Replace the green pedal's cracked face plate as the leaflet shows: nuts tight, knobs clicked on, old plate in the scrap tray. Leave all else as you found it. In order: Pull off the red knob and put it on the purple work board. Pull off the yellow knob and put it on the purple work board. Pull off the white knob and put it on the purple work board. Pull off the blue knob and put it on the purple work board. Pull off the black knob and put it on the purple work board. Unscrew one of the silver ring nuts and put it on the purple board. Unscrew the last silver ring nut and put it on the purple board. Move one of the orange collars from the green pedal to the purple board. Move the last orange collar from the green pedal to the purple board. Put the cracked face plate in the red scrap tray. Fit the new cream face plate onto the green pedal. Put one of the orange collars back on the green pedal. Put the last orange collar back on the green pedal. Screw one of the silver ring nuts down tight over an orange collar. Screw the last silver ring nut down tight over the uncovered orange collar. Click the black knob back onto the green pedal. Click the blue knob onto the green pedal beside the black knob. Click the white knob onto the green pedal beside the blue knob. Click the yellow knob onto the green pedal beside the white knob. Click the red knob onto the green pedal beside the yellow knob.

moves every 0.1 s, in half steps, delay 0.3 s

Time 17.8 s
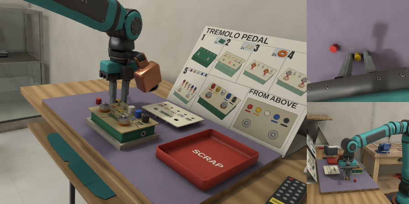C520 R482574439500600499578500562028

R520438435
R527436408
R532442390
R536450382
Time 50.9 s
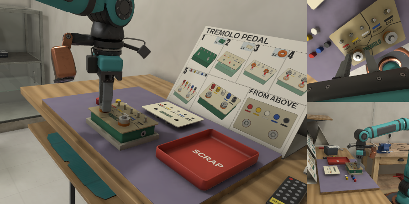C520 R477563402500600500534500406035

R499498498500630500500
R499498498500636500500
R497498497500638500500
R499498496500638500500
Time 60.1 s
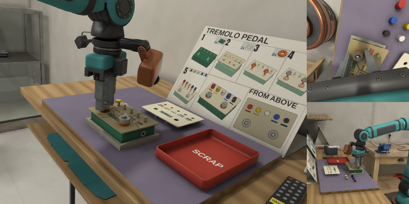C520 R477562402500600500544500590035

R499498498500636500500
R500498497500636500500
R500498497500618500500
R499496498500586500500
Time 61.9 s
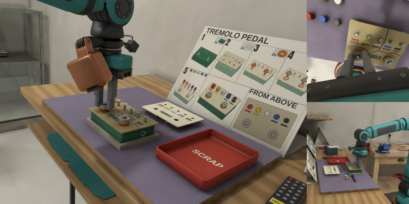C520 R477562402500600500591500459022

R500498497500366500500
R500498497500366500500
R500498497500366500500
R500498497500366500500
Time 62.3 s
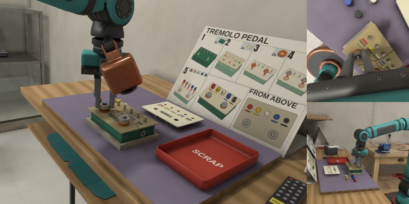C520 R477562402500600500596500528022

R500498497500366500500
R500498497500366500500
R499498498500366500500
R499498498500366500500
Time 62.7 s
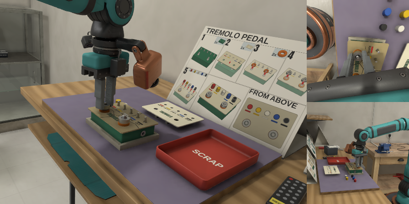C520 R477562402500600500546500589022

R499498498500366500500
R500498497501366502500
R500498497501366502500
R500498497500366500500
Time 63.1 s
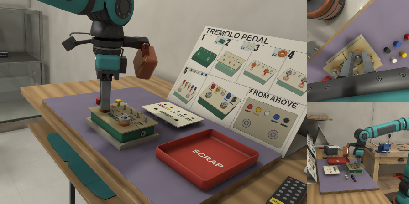C520 R477562402500600500467500594022

R499498498500366500500
R499498498500364500500
R499498498501364502500
R499498498500366500500
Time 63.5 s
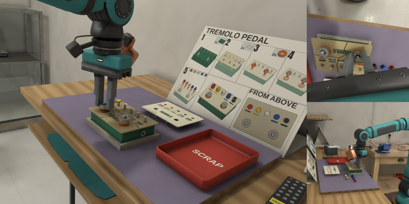C520 R477562402500600500409500541022

R499498498500366500500
R499498498500366500500
R499498498500366500500
R499498498498366501500
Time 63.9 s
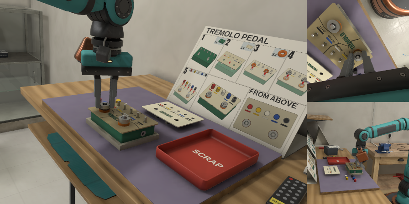C520 R477562402500600500408500462022

R499498498498366501500
R499498498500372500500
R499496498500400500500
R499494498500432500500
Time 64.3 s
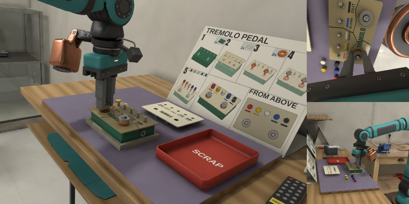C520 R477562402500600500464500407022

R499492498500466500500
R499490498500486500500
hold
hold
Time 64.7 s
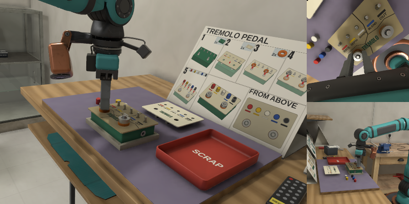C520 R477562402500600500520500402022

R500496497
hold
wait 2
R499488498
R499478498
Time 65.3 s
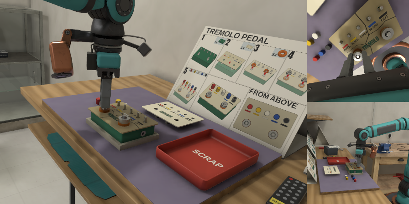C520 R477561402500600500523500403022

R499466498
R497458500500502500500
R488464505500520500500
R481476511500544500500
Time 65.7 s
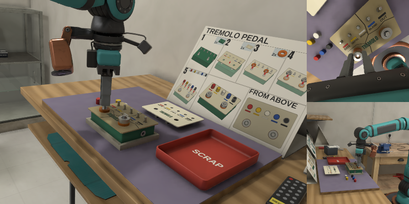C520 R477559402500600500523500403022

R470492520500576500500
R461504525500600500500
R454512529500614500500
R451518532500620500500
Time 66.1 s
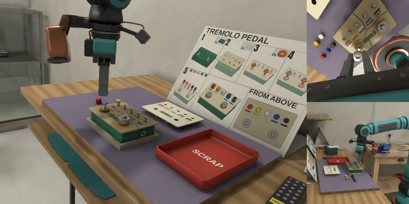C520 R475554403500600500507500400022

R451520532502620499500
R452524533503622500500
R454526532503622500500
R452528531501622502500
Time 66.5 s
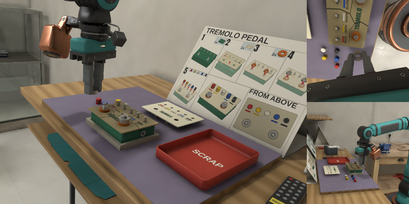C520 R467556409500600499443499418022

R452528531500620500500
R454530529502620499500
R458530528502622499500
R461532525502624499500
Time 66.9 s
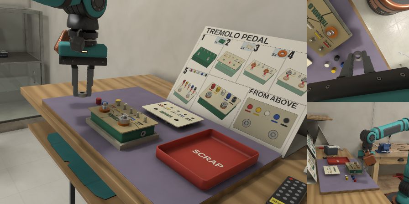C520 R459561415500600500403500478022

R467530520500614500500
R475528514500596500500
R485526507500566500500
R493526504
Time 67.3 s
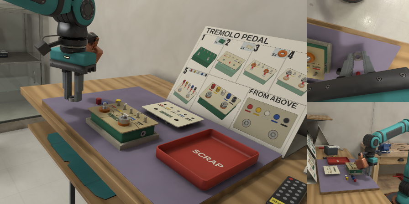C520 R452567420500600500413500549022

R497524500
R499518498502504499500
R500510497
hold
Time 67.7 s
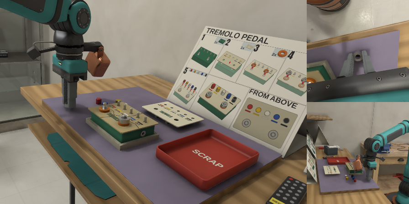C520 R450572422500600499436500577022

hold
hold
R499498496500500500513
hold
hold
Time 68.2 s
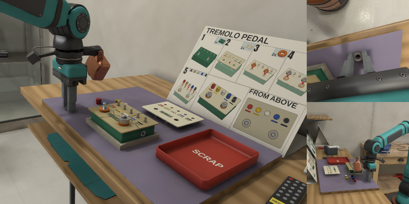C520 R450574422500600500437500578022

R499498498
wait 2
R500486497
R502474496501502502500
R508462491501522502500
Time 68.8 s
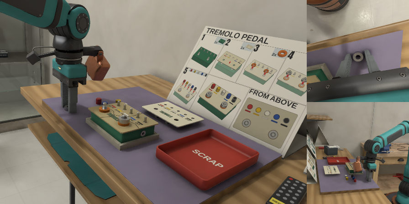C520 R450575421500600500437500578035

R517456483500546500500
R531454471500580500500
R543454458500606500500
R558456445500622500500
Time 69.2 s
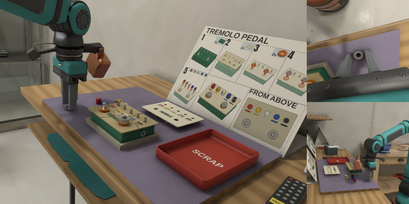C520 R450572421500600500440500580035

R569456436500628500500
R574458433499628498500
R577462431499630498500
R578466428497630500500
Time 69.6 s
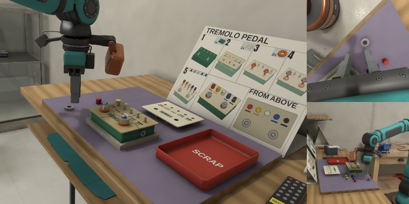C520 R457564415500600500492499600035

R579470426497630500500
R579476426497630500500
R577480431499628498500
R571488436499628498500
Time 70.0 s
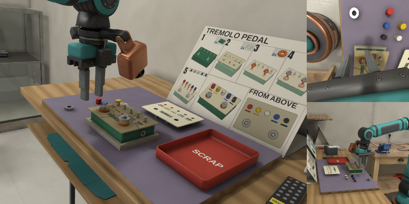C520 R470558403500600501565500576035

R559496443499626498500
R544508456500608500500
R532516470500584500500
R517518483500550500500
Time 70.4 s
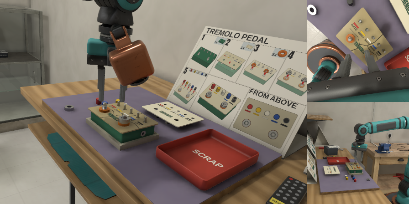C520 R483554391500600501600500508035

R508516491
hold
R499502498
hold
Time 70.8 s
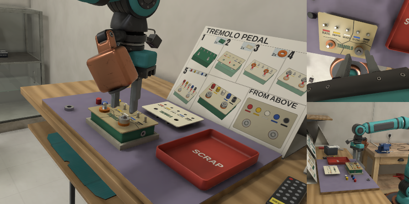C520 R490556385500600501589501455035

hold
hold
R499506498
R498512501
R498520501
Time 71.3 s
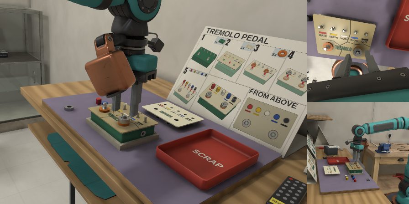C520 R490558385500600501588500453035

R500522500
R499520498
R497512497
hold
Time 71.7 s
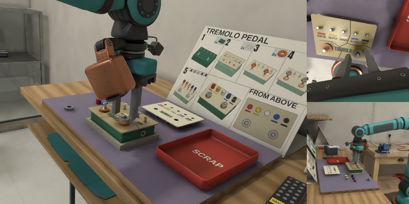C520 R490560386500600501588500453035

R499500498
hold
R500498500500500500465
R499498498
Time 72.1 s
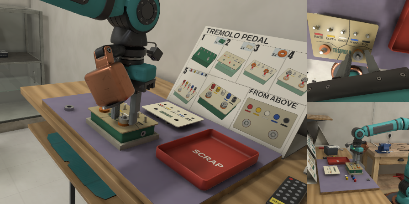C520 R490563385500600500588500453035

hold
hold
hold
hold
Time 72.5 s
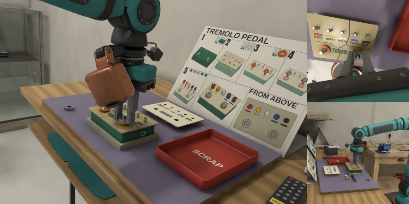C520 R490563385500600500588500453022

R499498498500456500500
R499498498500410500500
R499498498500376500500
R499498498499366498500
R499498498500364500500
R499498498500364500500
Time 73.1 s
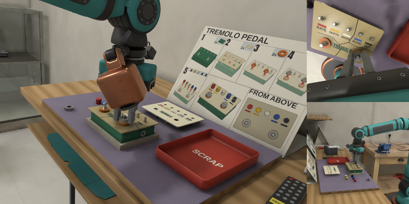C520 R490563385500600500598500483022

R499498498500364500500
R499498498502364499500
R499498498502364499500
R499498498502364499500
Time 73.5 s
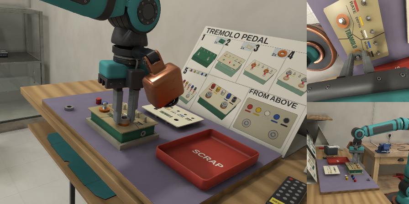C520 R490563385500600500580501560022

R499498498502364499500
R499498498500364500500
R499498498500364500500
R499498498501364502500
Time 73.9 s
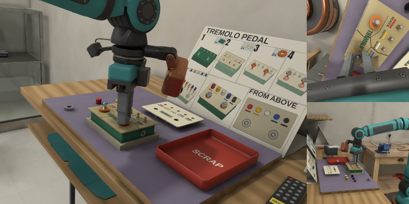C520 R490563385500600500510500599022

R499498498501364502500
R499498498501364502500
R499498498501364502500
R499498498501364502500
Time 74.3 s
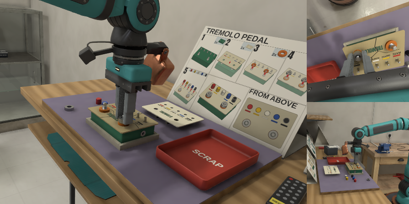C520 R490563385500600500434500575022

R499498498501364502500
R499498498500366500500
R499498498500366500500
R499498498498364501500
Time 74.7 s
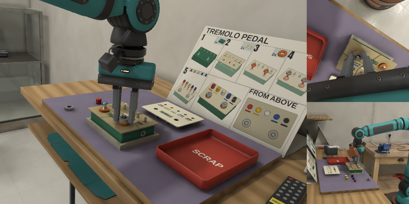C520 R490563385500600500400500503022

R499498498498364501500
R499498498500364500500
R499498498500364500500
R499498498500370500500
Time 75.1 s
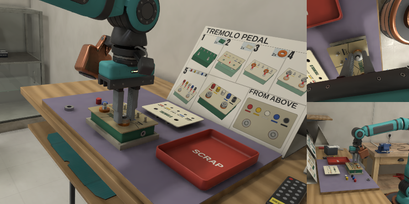C520 R490563385500600500429500429022

R499498498500398500500
R499498498500432500500
R499498498500466500500
hold
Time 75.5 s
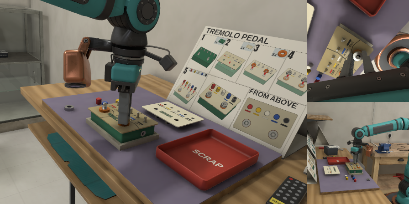C520 R490563385500600500502500400022

hold
hold
hold
R499498498500500500513
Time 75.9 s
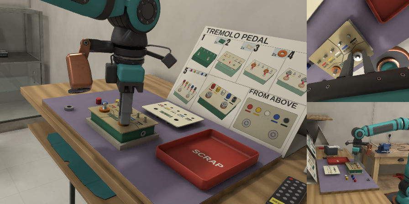C520 R490563385500600500523500403022

hold
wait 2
R499496498500524500500
R499496498500568500500
R499498498500608500500
